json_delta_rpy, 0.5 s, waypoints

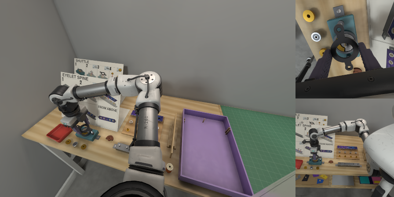R 697 187 81, 0 0 -100, 82 -57 1, 55. Base. Camera 250 -28 591, 71 -25 -65, -33 -94 0

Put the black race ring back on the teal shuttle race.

{"arm": {"position": {"x": 2.5, "y": 1.2, "z": -4.0}, "rotation": {"roll": -0.2, "pitch": -0.3, "yaw": -0.1}, "grip": 0.41}, "base": {"forward": 0.0, "left": -0.1, "turn_left": 0.0}}
